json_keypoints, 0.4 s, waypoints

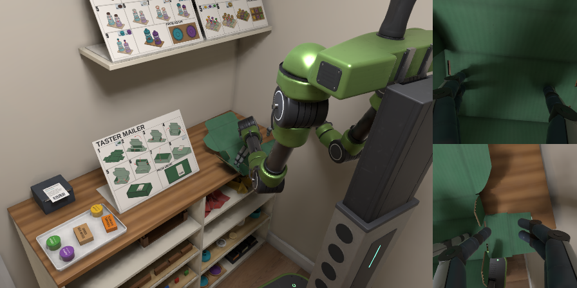R 592 -203 955, 36 6 -93, 16 -99 0, 45, tips 0 -32 146, 12 30 147, -12 30 147. L 544 -23 877, 12 4 -99, 19 -98 -1, 126, tips 0 75 145, 12 -73 146, -12 -75 147. Base. Camera -476 842 1845, 69 -46 -56, -51 -86 6
{"right": {"points": [549.6, -211.0, 1066.4, 587.1, -171.4, 954.7, 597.7, -235.4, 954.4], "thumb": [0.0, -31.8, 145.9], "index": [11.5, 30.0, 147.0], "middle": [-11.5, 30.4, 146.7]}, "left": {"points": [529.5, -27.5, 995.7, 558.0, -94.6, 875.6, 529.6, 48.7, 877.7], "thumb": [0.0, 75.3, 145.3], "index": [11.5, -73.5, 146.4], "middle": [-11.5, -74.9, 146.7]}, "base": [0.0, 0.0, 0.000]}

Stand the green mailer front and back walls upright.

{"right": {"points": [565.2, -211.7, 1071.5, 607.5, -145.6, 958.2, 563.0, -273.3, 948.2], "thumb": [0.0, -69.5, 146.2], "index": [11.5, 68.0, 147.4], "middle": [-11.5, 69.0, 147.1]}, "left": {"points": [528.7, -26.3, 984.7, 556.2, -89.2, 864.6, 529.6, 45.8, 866.6], "thumb": [0.0, 71.6, 146.9], "index": [11.5, -73.8, 146.3], "middle": [-11.5, -56.9, 151.6]}, "base": [0.1, 0.0, 0.000]}
